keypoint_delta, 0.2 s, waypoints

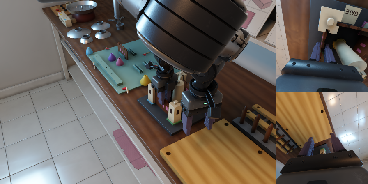R 149 527 509, 0 100 0, -96 0 -28, 57. L 82 675 808, 0 100 -1, 85 0 52, 18. Base. Camera 748, -2 61 79, 100 4 0

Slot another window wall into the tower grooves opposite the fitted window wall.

R500500500 L500500500509500506491500495 B500500500
